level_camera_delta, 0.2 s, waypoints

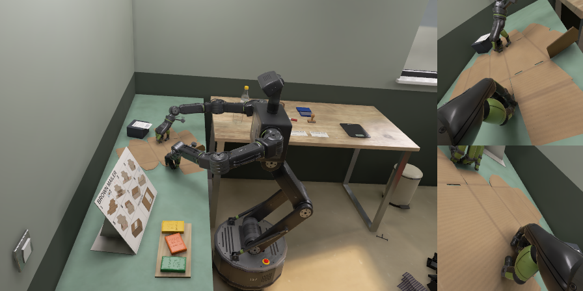R -265 1132 1933, -2 100 -1, -64 -2 -77, 12, tips 17 27 106, 17 66 108, 6 43 74, -10 40 66, -21 39 60. L -145 1116 1641, 14 99 9, 56 0 -83, 0, tips 14 -45 121, 22 -53 125, 3 -47 124, -13 -50 121, -28 -89 109. Base. Camera 1130, 5 50 86, 100 -9 0

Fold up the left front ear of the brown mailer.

R503513503502500499502t500499502i499504505m500500500r500500500l500500499 L504504501500499499501t499500501i500501500m499497502r500499500l501499500 B499500500
